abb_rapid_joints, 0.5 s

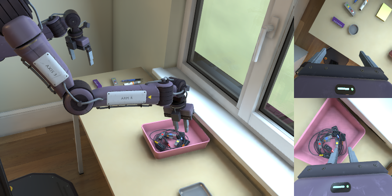R joints 25 17 8 63 -32 -72 -14, 608 -396 108, 24 -11 -97, 52 -82 22, 32. L joints -8 8 -17 125 9 -106 35, 400 151 215, 15 -1 -99, 42 -90 8, 110. Torso joints 868. Base. Camera -10 -1004 822, 48 68 -56, 84 -54 7
T_ROB_R: MoveAbsJ [24.9,17.4,7.8,62.6,-32.0,-72.3,-14.5], vmax, fine, tool0;
T_ROB_R: g_MoveTo 31.7;
T_ROB_L: MoveAbsJ [-8.5,7.5,-17.3,124.9,9.1,-105.9,35.3], vmax, fine, tool0;
T_ROB_L: g_MoveTo 110.0;
Set_torso [868.0];
Set_base [0.0,0.0,0.0];

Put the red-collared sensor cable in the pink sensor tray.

T_ROB_R: MoveAbsJ [7.7,10.0,9.6,93.6,-36.0,-83.8,-6.9], vmax, fine, tool0;
T_ROB_L: MoveAbsJ [-8.4,7.5,-17.3,124.8,9.1,-105.9,35.3], vmax, fine, tool0;
